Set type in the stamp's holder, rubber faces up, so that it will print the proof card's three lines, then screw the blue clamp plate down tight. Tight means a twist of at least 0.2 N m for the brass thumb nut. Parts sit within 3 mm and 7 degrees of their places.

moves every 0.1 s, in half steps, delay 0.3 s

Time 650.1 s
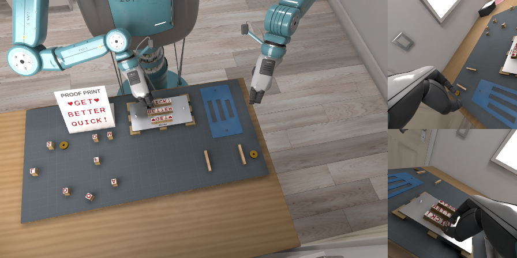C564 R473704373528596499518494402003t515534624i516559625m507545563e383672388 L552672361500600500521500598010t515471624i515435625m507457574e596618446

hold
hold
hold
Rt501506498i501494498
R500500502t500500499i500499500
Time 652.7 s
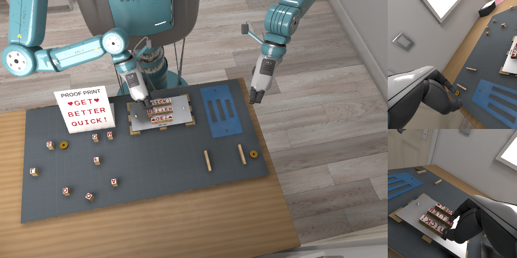C564 R472700369525597505523499403010t515529624i515565625m506543572e383669385 L552672361500600500521500598010t515471624i515435625m507457574e596618446

R442498383497460510500
R442498385495460509500
R442498385493460509500
R442500385493458507500
R442498385491458507500
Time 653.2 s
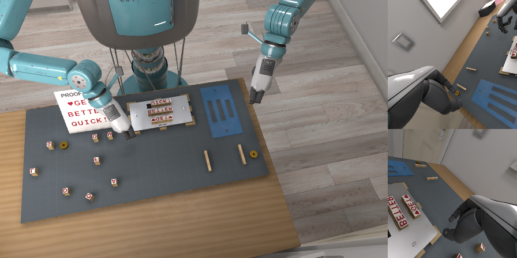C564 R458699341513599509554500416010t515529624i515565625m506543574e368652378 L552672361500600500521500598010t515471624i515435625m507457574e596618446

R442498385491460507500
R442500385491460509500
R446504395491462507500
R456510415491468505500
R468514443493478503500
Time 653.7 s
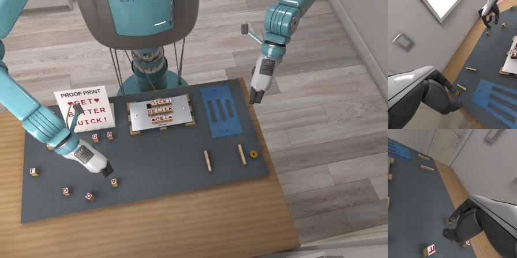C564 R442699310504600505581500441010t515529624i515565625m506543574e369642372 L552672361501600500521500598010t515471624i515435625m507457574e596618446

R484512471495488503500
R494508489
hold
R498502500
hold
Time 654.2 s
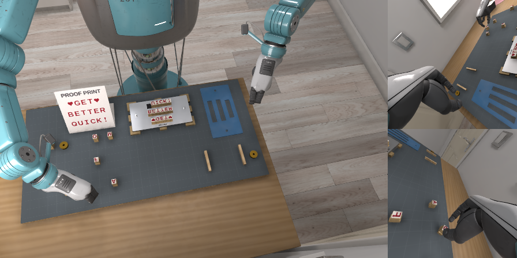C564 R434702294501600501591500460010t515529624i515565625m506543574e384641365 L552672361500600500521500598010t515471624i515435625m507457574e596618446

hold
hold
R498502498
R497504495
R497506495
R498510498
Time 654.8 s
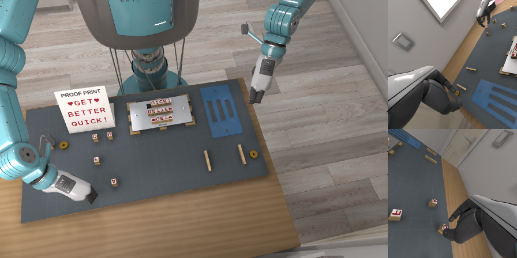C564 R433702293500600500591500459010t515529624i515565625m506543574e384641365 L552672361500600500521500598010t515471624i515435625m507457574e596618446

R500518500
R500520500
R500518500
R500510500
R500506500
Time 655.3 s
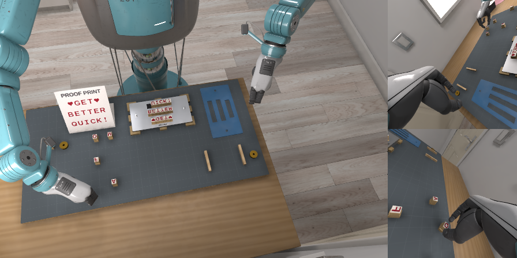C564 R433705293500600500591500459010t515529624i515565625m506543574e386642365 L552672361500600500521500598010t515471624i515435625m507457574e596618446

hold
R500500500
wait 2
Rt500503500i500496500
hold
Rt500503500i500495500
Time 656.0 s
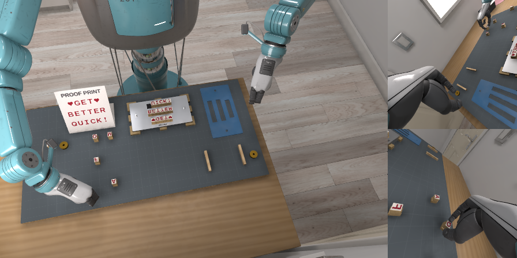C564 R433707293500600500591500459010t515529624i515565625m506543574e388643365 L552672361500600500521500598010t515471624i515435625m507457574e596618446

Rt500503500i500495500
hold
Rt500501500i500498499
Rt500505499i501494498m500500499
Rt501510497i502489496m500500497
R500496500t501512496i502488496
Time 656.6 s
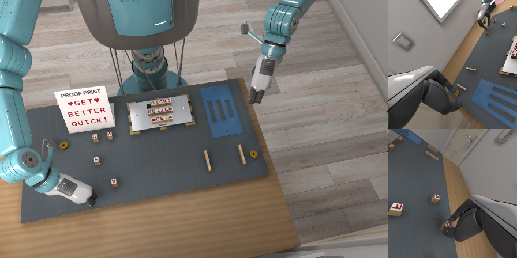C564 R433707293500600500591500459004t515532624i515560626m506543574e388643365 L552672361500600500521500598010t515471624i515435625m507457574e596618446

R500486500t501513496i502488496m500500497
R500472500m500500497
R500460502500498500500m500500497
R508458515500488500500m500500497
R517468535502474500500e480484499
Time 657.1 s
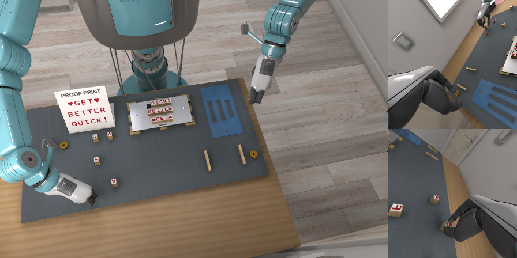C564 R433706293500600500591500459002t515534624i516558625m506543571e387643365 L552672361500600500521500598010t515471624i515435625m507457574e596618446

R530480559502454502500m500500497
R539490580501434504500
R547498596501424504500
R548502602501420504500m500501497
R550502604501418506500
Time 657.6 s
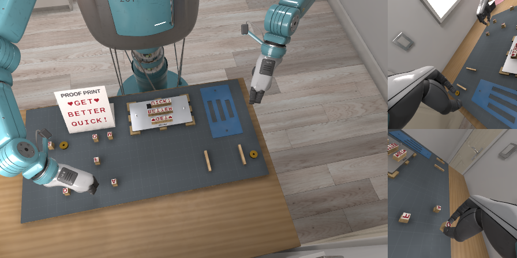C564 R436697300499600500597501477003t515533624i516558625m506544567e382639365 L552672361500600500521500598010t515471624i515435625m507457574e596618446

R550500604499418506500e523500493
R550500604499418504500e527498492
R550500604499418504500
R548502604497418504500
R548500602497418504500
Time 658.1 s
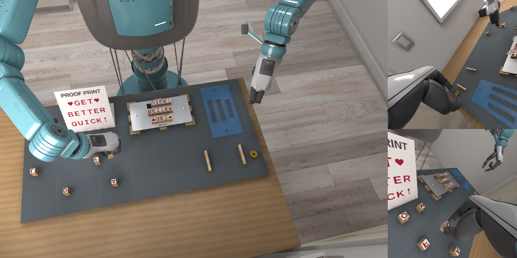C564 R448697326495600497588506546003t515533624i516558625m507545563e384641365 L552672361500600500521500598010t515471624i515435625m507457574e596618446

R548500602497420504500
R548500602495420503500
R547504598496424501500e561502495
R542508589498430500500e561502499
R530512569498446500500
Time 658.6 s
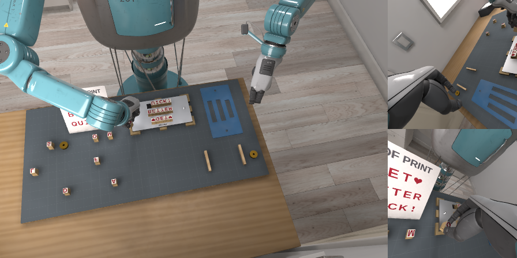C564 R461697352497599490534511593003t515533624i516558625m507545563e395642363 L552672361500600500521500598010t515471624i515435625m507457574e596618446

R518520543500468500500
R507522519500486500500
R503518505
R502510500
R500504500500500500500
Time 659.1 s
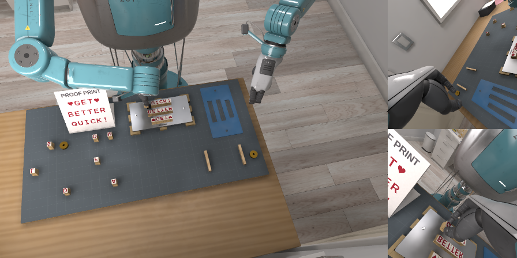C564 R470699372503599486481514597003t515533624i516558625m507545563e408644364 L552672361500600500521500598010t515471624i515435625m507457574e596618446

hold
Rt503512496
hold
hold
R502502500500502500500
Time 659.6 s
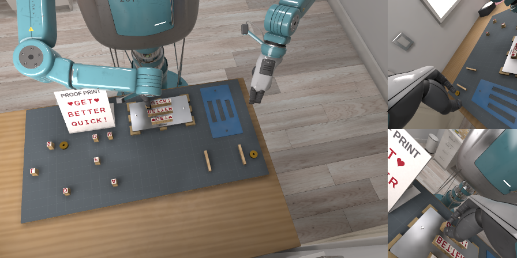C564 R470702373503599486479514597003t515533624i516558625m507545563e409645364 L552672361500600500521500598010t515471624i515435625m507457574e596618446

R506504503498504500500
R509506505496506499500
R508506503
R504506503498502500500
R500504502500502500500
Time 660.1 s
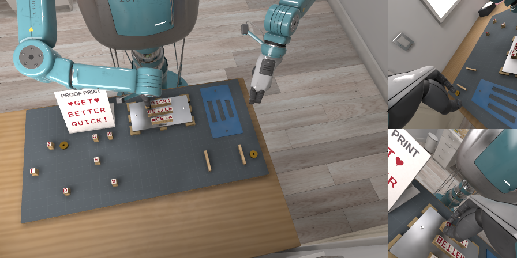C564 R471702373503599486480515597003t517534624i516558625m507545563e409645364 L552672361500600500521500598010t515471624i515435625m507457574e596618446

R499502504504500501500t500512496
R500502500510500501500
R501504496514500502500
R501506494516500502500
R501508494514500504500
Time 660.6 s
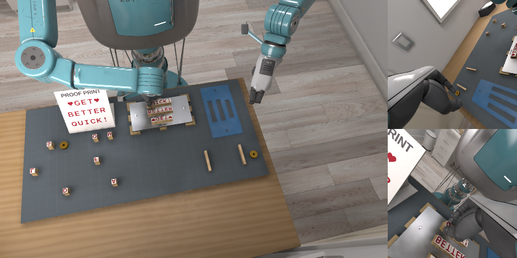C564 R472704374503599485482515597003t516534624i516558625m507545563e409646365 L552672361500600500521500598010t515471624i515435625m507457574e596618446

R501508496510500503500
R500508498
hold
hold
Rt501510497i501490497
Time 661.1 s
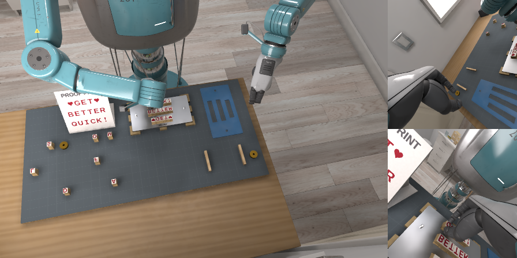C564 R472705373500600497482503598003t515534624i516558625m507545563e412647366 L552672361500600500521500598010t515471624i515435625m507457574e596618446

Rt501504499i501496499
Rt500499500i500501500
R500502502t500499500i500501500
Rt500499500i500502500
Rt500498500i500502500
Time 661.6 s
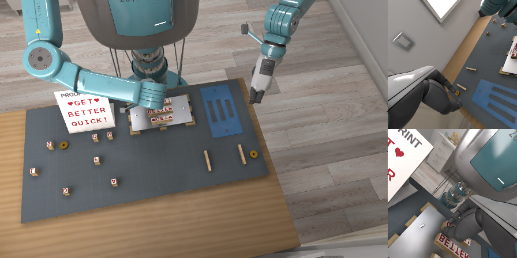C564 R472705373500600497482503598003t515534624i516559625m507545563e413647366 L552672361500600500521500598010t515471624i515435625m507457574e596618446

Rt500498500i500503500
Rt500498500
Ri499503500m500500502
Rm500500504
Rm500497506
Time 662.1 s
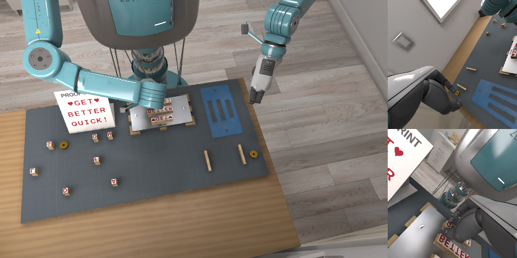C564 R472706373500600497482503598008t515531624i516562626m507545563e413648366 L552672361500600500521500598010t515471624i515435625m507457574e596618446

Rm500499507
R500498502
Rm500501504
hold
R500498500m500500502
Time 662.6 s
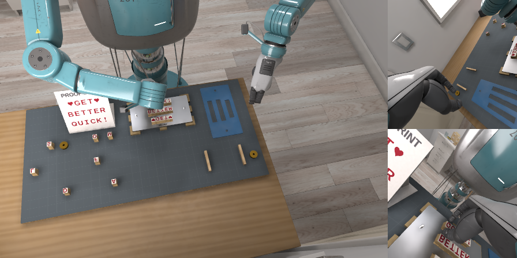C564 R472706373500600497482503598009t515530624i515565626m507542569e413648366 L552672361500600500521500598010t515471624i515435625m507457574e596618446

R500496500m500500502
R500488500
R500480498
R500476498
R500476498
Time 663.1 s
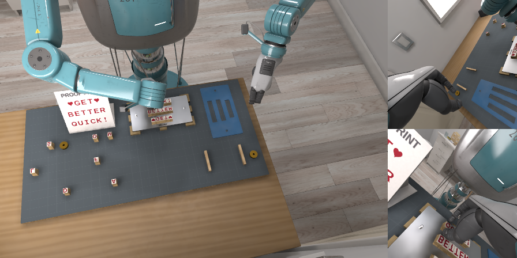C564 R472705374500600497482503598010t515529624i515565626m507543573e412647366 L552672361500600500521500598010t515471624i515435625m507457574e596618446

R500484498
hold
hold
R500500500
Rt500497501i500504501
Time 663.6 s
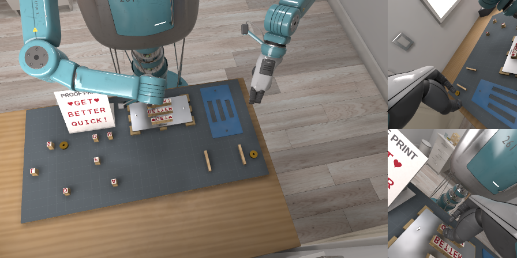C564 R472700373500600497482503598010t515529624i515565626m507543574e412645365 L552672361500600500521500598010t515471624i515435625m507457574e596618446

Rt499486503i499516502
Rt500473502i500527501
Rt500467499i500534497
Rt501471496i501525496
hold
hold
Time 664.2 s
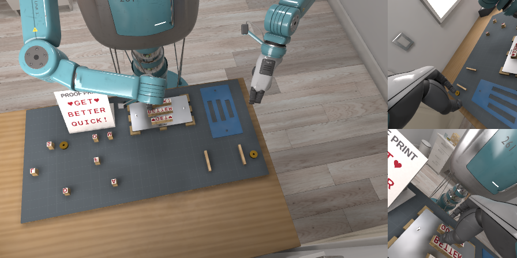C564 R472700373500600497482503598039t515511627i514586628m507543574e412645365 L552672361500600500521500598010t515471624i515435625m507457574e596618446

hold
Rt500499500
Rt500502501i500498501
R508498499500506500500t500512502i500488502
R522496499502516500500t500516501i500483498
R548496501502534500500t500513499
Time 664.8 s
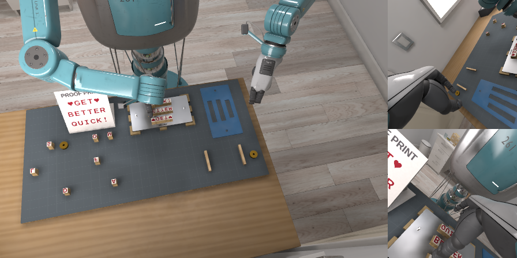C564 R472700373500600497482503598072t515488623i515605624m507543574e412645365 L552672361500600500521500598010t515471624i515435625m507457574e596618446

R574498503500552500500t500509494i500490490e532502505
R593500501500564498500t500509488i500495492e535502507
R601500500500570498500t500509486i500496492
R605500503500574498500t499503494i500497493
R605500503500576498500t499501498i500498498
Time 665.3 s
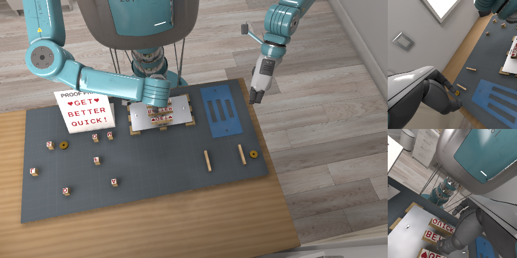C564 R481699373499600498505502600045t516505623i515586621m507543574e417646365 L552672361500600500521500598010t515471624i515435625m507457574e596618446

R605500501499574496500t500504499i500496499m500500499
R605498501499574496500t500501498i499500500m499500500e535490507
R605500503499574496500t500503499i500497499m500500499e540472502
R601502500499574496500t500505499i501495498m500500497e548474507
R587512500499564496500t500507499i501493498e548490517
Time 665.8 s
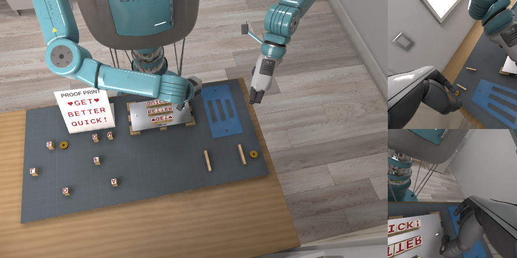C564 R508699374498600500565501576034t515513612i515580612m507543574e427648369 L552672361500600500521500598010t515471624i515435625m507457574e596618446

R566524502501548496500m500500497
R542530500498530498500t500495499i499505500m500500503
R518528499i499507500
R504518501t500494499
R500508500
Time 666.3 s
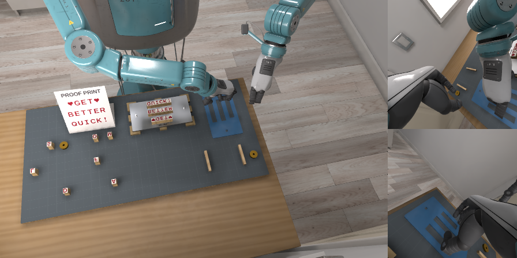C564 R532702374500600501596500528023t515520610i516573610m506543571e439644373 L552672361500600500521500598010t515471624i515435625m507457574e596618446

hold
R500500500500500500500
hold
hold
R501514496
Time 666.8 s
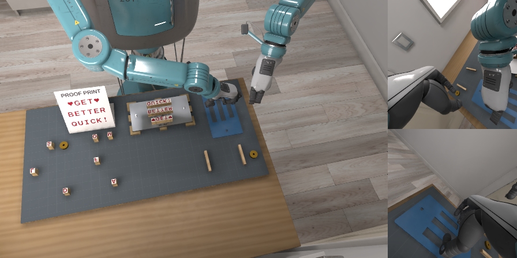C564 R534706374500600500598500522033t515514608i515580610m506543574e441645375 L552672361500600500521500598010t515471624i515435625m507457574e596618446

R501526494500502500500
R501532496
R503532496
R502526498
R500518500
R500512500
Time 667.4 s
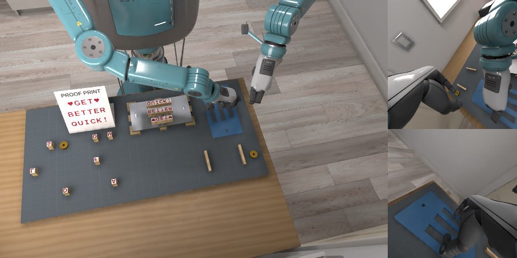C564 R534711373500600500598500521033t515514608i515580610m506543574e442647376 L552672361500600500521500598010t515471624i515435625m507457574e596618446

R500510498
R500508500
hold
R498508500
hold
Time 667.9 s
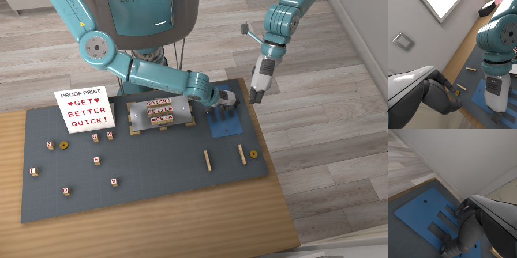C564 R534715373500600500598500521033t515514608i515579609m506543574e443649378 L552672361500600500521500598010t515471624i515435625m507457574e596618446

Rt500500501
Ri500501501
hold
R498506500t501505498i501495499
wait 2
Rt500501499i500496499
R498502500i501495500
Ri500498500
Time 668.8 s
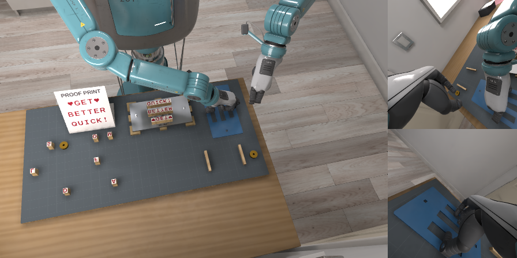C564 R535715373500600500598500521027t516518607i516576608m506543574e443650379 L552672361500600500521500598010t515471624i515435625m507457574e596618446

Rt500504499i500497499m500500499
R498504500m500500497
Ri500496499
R500506500i501495499m500500497
Rt500505499i501494499m500500497
Ri501493499m500500497
hold
Rt500507499i501492498m500500498
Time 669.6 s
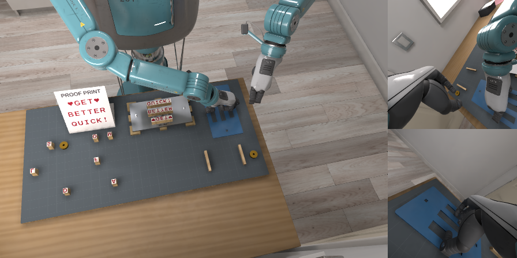C564 R534715373500600500598500521026t516519606i516576607m506543571e443650379 L552672361500600500521500598010t515471624i515435625m507457574e596618446

hold
Rt500508499i501491498m500501498
R500504500
Rt501509498i502490497m500501498
R500500500
R500492500t501511498i502489497m500500497
R500476502
R500462500
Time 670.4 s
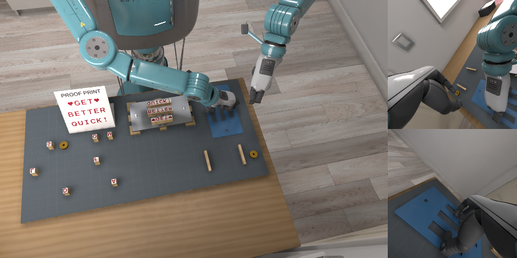C564 R534715373500600500598500521027t516518607i517575607m506544566e443650379 L552672361500600500521500598010t515471624i515435625m507457574e596618446

R500454500
R500452500
R498458500500504500500
R490468499500508500500
R477482495500518500500
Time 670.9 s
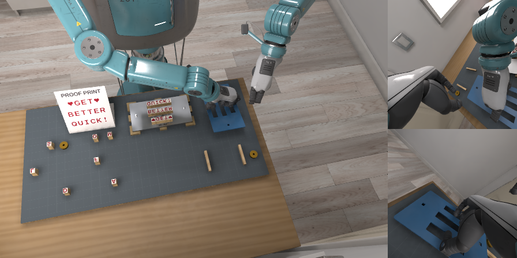C564 R534707373500600500598500521026t517519607i517575608m507544563e442647376 L552672361500600500521500598010t515471624i515435625m507457574e596618446

R465492493500530500500
R453498491500542500500e443498472
R445500490502548500500
R439500487502552500500
R439500489500554500500
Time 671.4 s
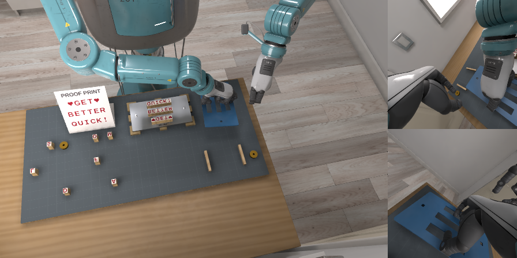C564 R529701372500600499600500504026t517519607i517574608m507544563e435644371 L552672361500600500521500598010t515471624i515435625m507457574e596618446

R439500489500554498500
R439500487500554498500
R439500487500554500500
R439500489500554502500
R439500489500554502500e473516506
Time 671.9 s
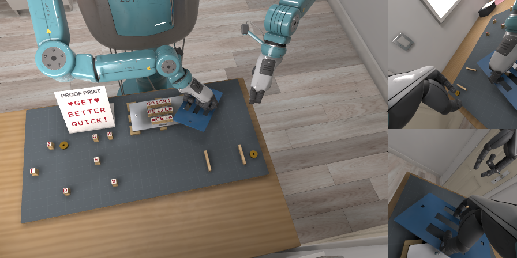C564 R513701369501600500591499458025t517519607i517574608m507544563e419648367 L552672361500600500521500598010t515471624i515435625m507457574e596618446

R439500487500554500500
R439500487500554500500
R439500489502554502500
R443500490502550502500
R449502491500544502500
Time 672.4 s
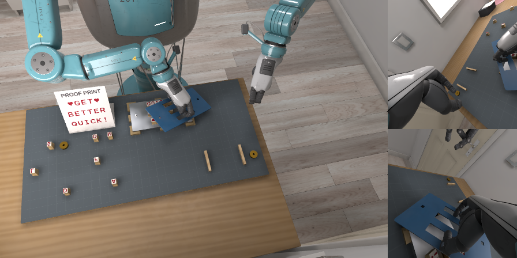C564 R496701365501600499560499420025t517519607i517574608m507544563e410654369 L552672361500600500521500598010t515471624i515435625m507457574e596618446

R460506494500534502500e493508507
R475508494500524502500
R488510496500512502500
R496512499
R500508500
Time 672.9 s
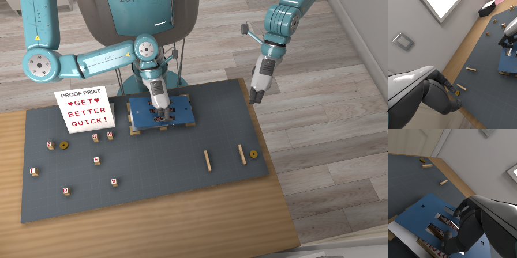C564 R483702363501600500525500403025t517519608i517574608m507544563e405659372 L552672361500600500521500598010t515471624i515435625m507457574e596618446

R500506500500500500500
hold
hold
hold
hold
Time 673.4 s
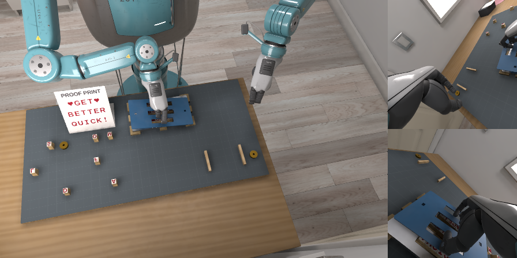C564 R483704363500600500522500402026t517519608i517574608m507544563e405660373 L552672361500600500521500598010t515471624i515435625m507457574e596618446

hold
R498500500500500498500
R498504502503500492500
R498510502506500487500t500508498i500494499m500501499
R498512502507498483500t500505499i500496500
R498510500504498484500t500496502i499499504m500499511
R498504500501500490500t501498502i500499503
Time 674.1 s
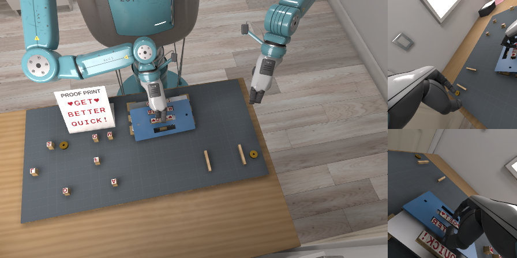C564 R482705363504600501522500402011t517529605i518565604m507544563e403660373 L552672361500600500521500598010t515471624i515435625m507457574e596618446

Rt500500501i500498502
Rt500503500i500495500
Rt500502500i500500501
Rt500493501i499510500
Rt499487502i498516500
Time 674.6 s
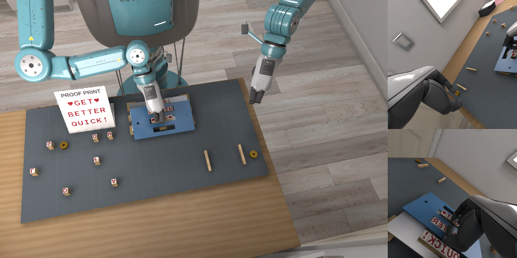C564 R482706363512599503522501402006t518531606i518561608m507543574e398662375 L552672361500600500521500598010t515471624i515435625m507457574e596618446

Rt498485501i498517500
hold
Ri499505500
Rt500498500
hold
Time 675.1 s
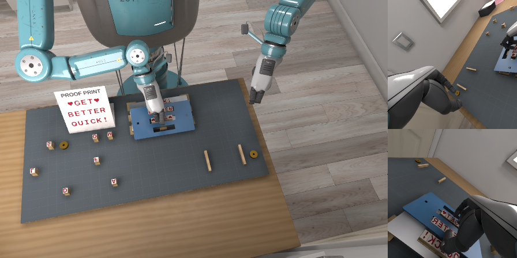C564 R482706363512599503522501402027t516518608i516576608m507544574e398662375 L552672361500600500521500598010t515471624i515435625m507457574e596618446

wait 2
R500498500
hold
R500496500
R500490500
R500482500
R500478500
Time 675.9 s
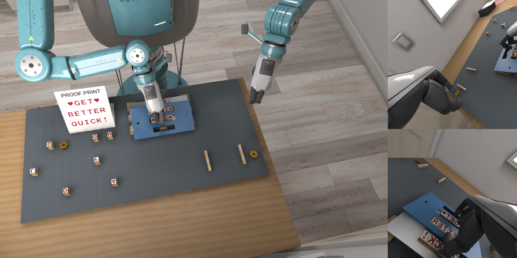C564 R482706363512599503522501402031t516515608i516579608m507544574e398662375 L552672361500600500521500598010t515471624i515435625m507457574e596618446

R500476500
R500484500
R500494500
hold
hold
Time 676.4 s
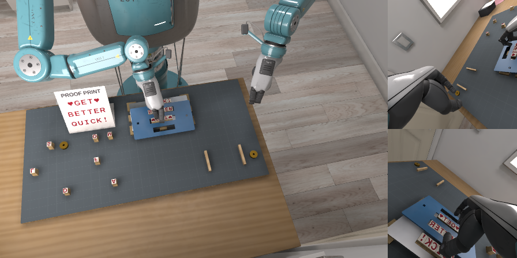C564 R482701363513599503522501402031t516515608i516579608m507544574e398661374 L552672361500600500521500598010t515471624i515435625m507457574e596618446

Ri500500501
Rt501497505i499504507
Rt502489513i499513514
Rt501481515i500522514
Rt498477510i501520508
Rt499483503
Rt499492500i501504500
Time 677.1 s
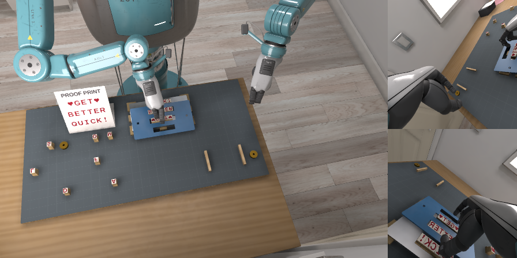C564 R482701363512599503522501402043t518509617i514589620m507544574e398660373 L552672361500600500521500598010t515471624i515435625m507457574e596618446

Rt499497499i500501500
hold
R500498500t499508501i499497501 L496502501t500505500i500496500
R498494500t500513501i500491501 L486510502502496502500t500506500i500495500
R488490496502500502500t500516501i500489501 L469520506506490503500
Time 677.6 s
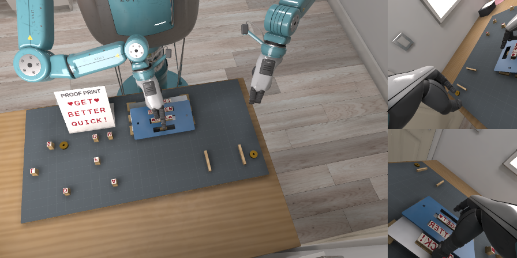C564 R482701363512599503522501402071t515488623i516605624m507544574e398660373 L552672361500600500521500598010t515471624i515435625m507457574e596618446

R465488491507500505500t500513500i500488500 L448534511509482505500
R440490483511500508500t500513500i500488500 L427546514511478508500
R414494478514500512500t500515500i500487500e428470494 L417554514511474508500
R405500474518500515500t500515500i500487500e422464497 L413556516511474510500
R414504478516500512500t500511500i500488500 L413556518510472512500
